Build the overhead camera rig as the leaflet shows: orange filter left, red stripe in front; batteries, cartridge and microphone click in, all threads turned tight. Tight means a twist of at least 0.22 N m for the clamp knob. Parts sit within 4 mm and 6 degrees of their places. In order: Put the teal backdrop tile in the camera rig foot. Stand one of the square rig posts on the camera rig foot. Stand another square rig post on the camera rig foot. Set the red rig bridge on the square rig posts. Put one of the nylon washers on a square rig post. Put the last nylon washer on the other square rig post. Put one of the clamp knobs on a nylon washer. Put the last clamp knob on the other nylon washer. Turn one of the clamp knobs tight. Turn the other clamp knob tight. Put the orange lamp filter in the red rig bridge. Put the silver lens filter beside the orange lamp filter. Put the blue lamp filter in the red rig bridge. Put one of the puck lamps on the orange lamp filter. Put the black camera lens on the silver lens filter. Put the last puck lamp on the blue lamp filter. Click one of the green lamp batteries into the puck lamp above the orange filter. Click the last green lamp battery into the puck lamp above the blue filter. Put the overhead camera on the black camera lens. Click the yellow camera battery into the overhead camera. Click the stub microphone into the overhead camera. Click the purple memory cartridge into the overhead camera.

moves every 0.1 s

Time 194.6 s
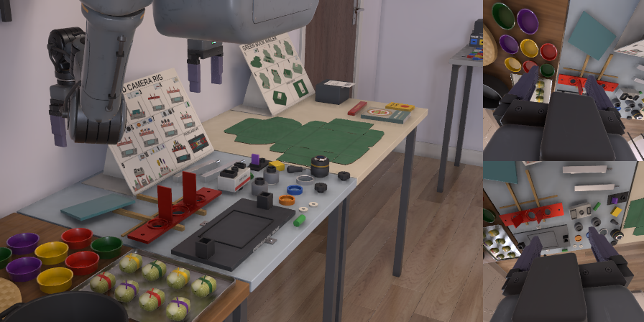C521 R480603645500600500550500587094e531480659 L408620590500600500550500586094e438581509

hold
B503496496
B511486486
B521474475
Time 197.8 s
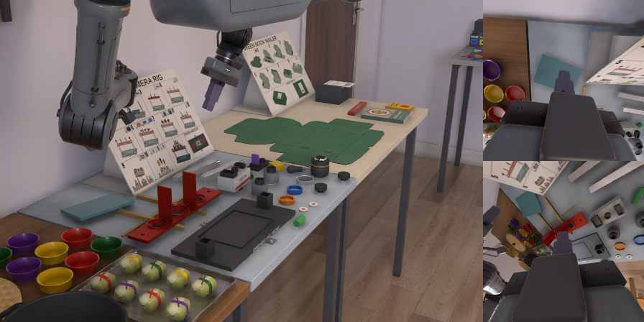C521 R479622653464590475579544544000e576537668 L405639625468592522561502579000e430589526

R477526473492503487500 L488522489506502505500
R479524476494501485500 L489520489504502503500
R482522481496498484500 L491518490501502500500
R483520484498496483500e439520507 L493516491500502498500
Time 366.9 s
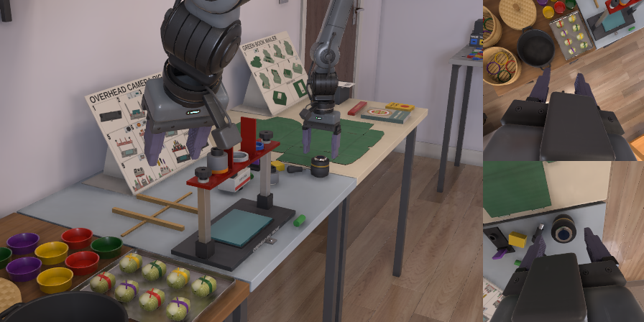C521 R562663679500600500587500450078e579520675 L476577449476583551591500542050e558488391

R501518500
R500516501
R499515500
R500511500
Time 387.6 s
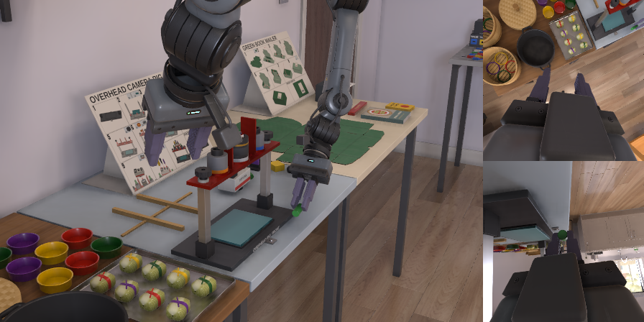C521 R536663590468571437591504459016e570542659 L477577449476583551591500542050e558488391

R487461455514483500500e462475505
R487459456514481500500
R486457457514479500500
R483455460515476500500
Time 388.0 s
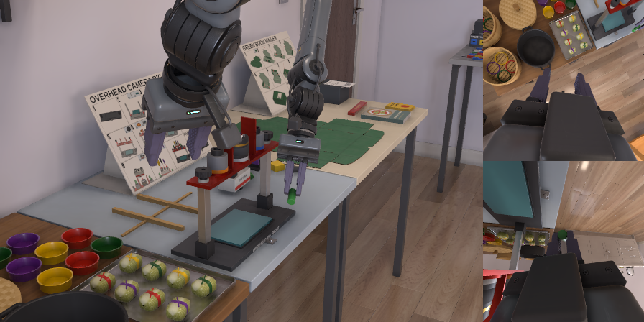C521 R530645571485584448599510488016e553532659 L476577449476583551591500542050e558488391

R482454463515474500500
R479452468516472500500
R477452473518471500500
R474453480521470501500
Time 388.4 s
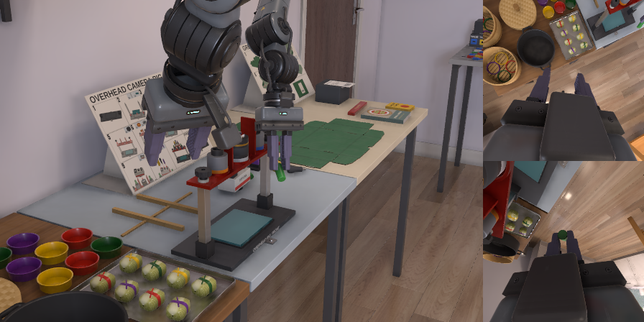C521 R521624557503595468594508532016e527519644 L476577449476583551591500542050e558488391

R473456487522471502500e448454431
R471462495523473505500
R468469503524475510500
R467478510524478515500
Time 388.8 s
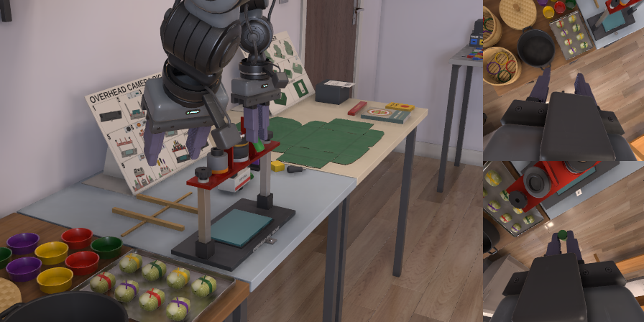C521 R508607556500600504572498569016e509500616 L476577449476583551591500542050e558488391

R466487515523482521500
R467498518520486526500
R470506518516489528500
R477508514511492525500
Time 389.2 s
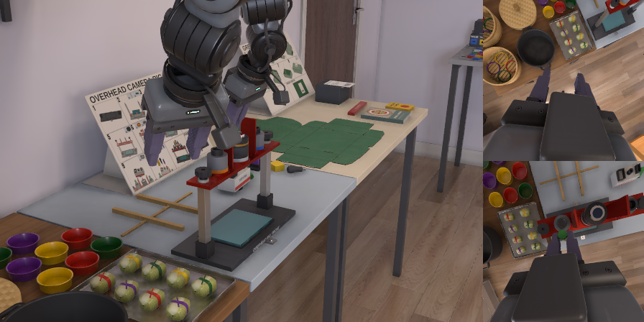C521 R495604563467590528557495582016e506496596 L476577449476583551591500542050e558488391

R485508510507494519500
R492506505503497511500
hold
hold
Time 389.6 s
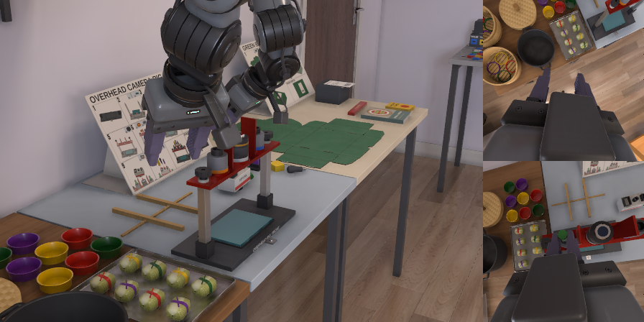C521 R489607567444576533551500586016e507500588 L476577449476583551591500542050e558488391

hold
hold
hold
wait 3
R501507499
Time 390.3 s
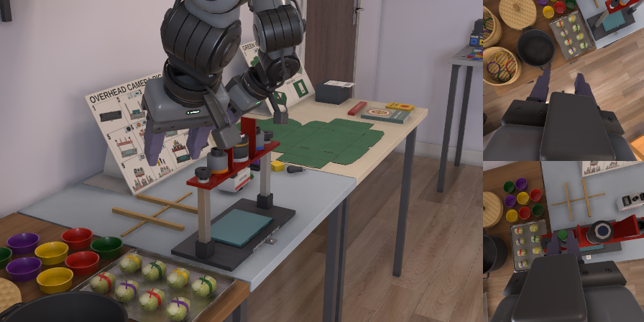C521 R490607567445577533551500586016e507500588 L476577449476583551591500542050e558488391

R501514499
R501513499
R501508499500500501500
R500506500
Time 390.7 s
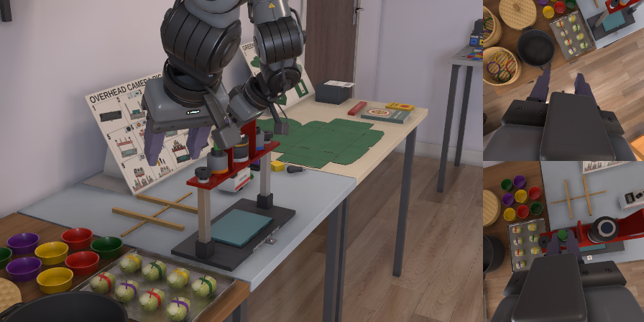C521 R490612566444576533551501586016e507504587 L476577449476583551591500542050e558488391

R500506500
hold
hold
R500500500
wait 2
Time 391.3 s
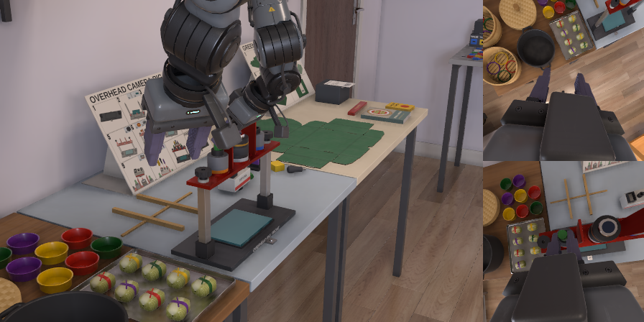C521 R490613566444576533551501586016e508505586 L476577449476583551591500542050e558488391

R500502500
R501505501
R502506500
R501506500
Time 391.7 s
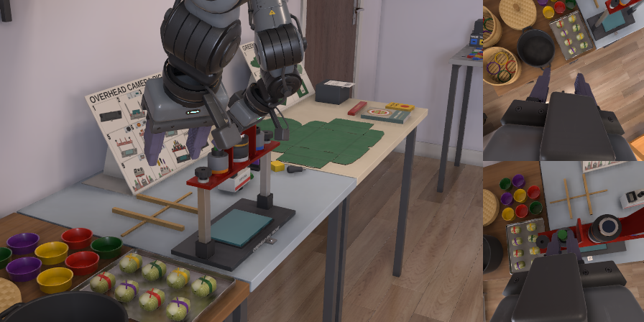C521 R490615567444576533551501586016e508506586 L476577449476583551591500542050e558488391

R501506500500500499500
hold
hold
R501494500
R501483499499501498500
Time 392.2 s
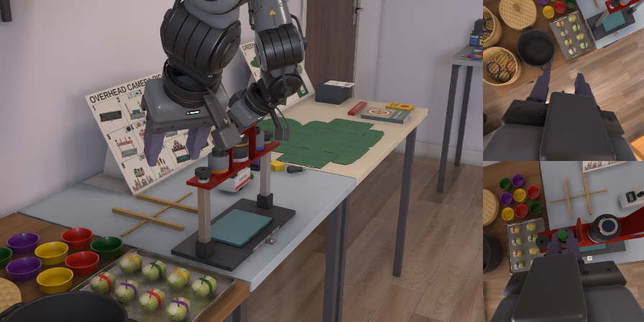C521 R490615567444576533551500586016e508506586 L476578449476583551591500542050e558488391

R503476497497502493500
R510478492495504485500
R520485486491508478500
R528492481486511473500
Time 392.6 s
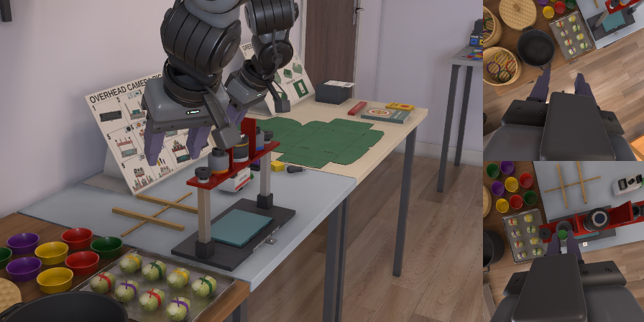C521 R495605563463588529557497582016e506496596 L476577449476583551591500542050e558488391

R531500481482513473500
R532507482479516476500
R534517486477520481500
R532526491477523486500
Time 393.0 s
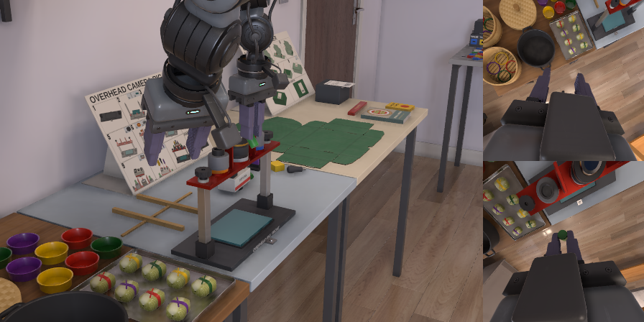C521 R509608555500600503574498567016e509501616 L476577449476583551591500542050e558488391

R531535499477525491500
R529540506478527495500
R527544514479529497500
R525547521480530499500
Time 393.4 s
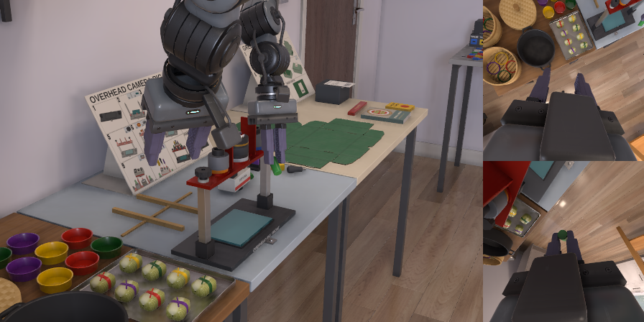C521 R521624557504595469595507532016e526519642 L476577449476583551591500542050e558488391

R522548528482529500500
R520547533484527500500
R518546537485524500500
R517545540486522500500
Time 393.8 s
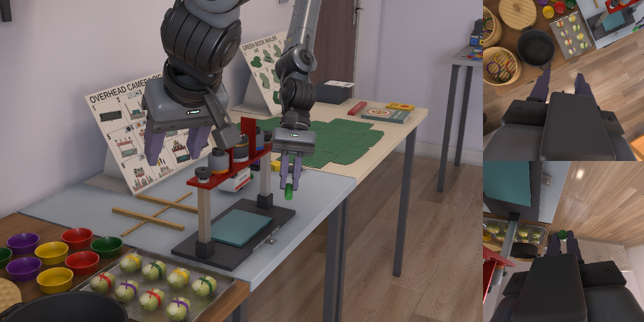C521 R529642568489585449599510494016e552532658 L476577449476583551591500542050e558488391

R517542543486521500500
R516541544486519500500
R514539544487516500500
R512535542488514500500
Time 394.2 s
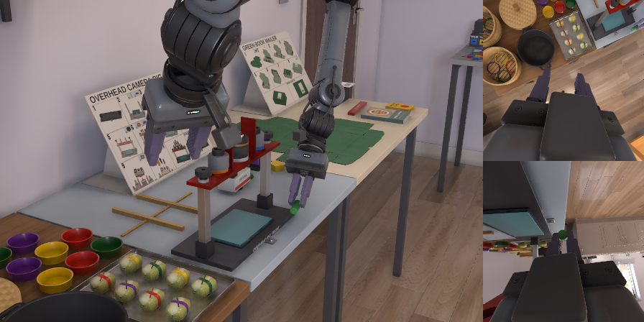C521 R536662588470572437592504461016e569542659 L476577449476583551591500542050e558488391

R509528533490511501500
R507521521494507501500
R504518510497504500500
R501515503
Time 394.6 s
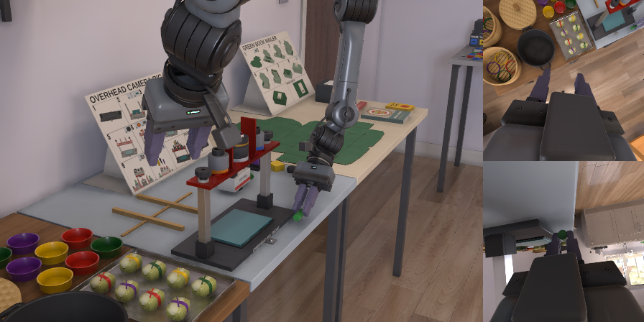C521 R539672599462564433587500450016e577551653 L476577449476583551591500542050e558488391

R500509500
R500503500
hold
hold
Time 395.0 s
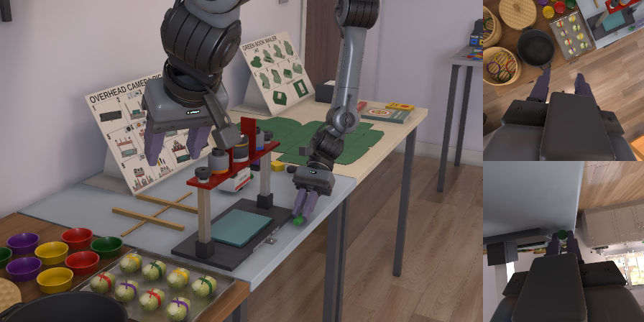C521 R539675599462564434587500450016e577553650 L476577449476583551591500542050e558488391

R500502499
R500503500500500500518
hold
hold
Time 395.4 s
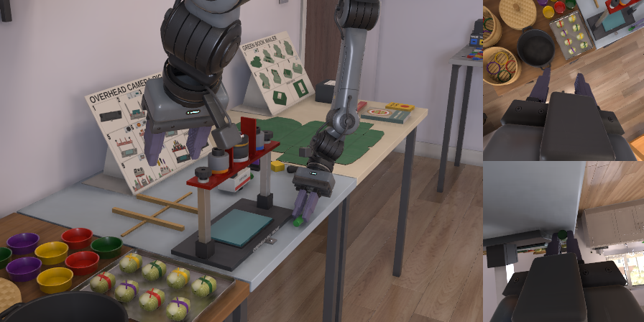C521 R539675599462564434587500450016e577554650 L476577449476583551591500542050e558488391

hold
hold
hold
R500499500
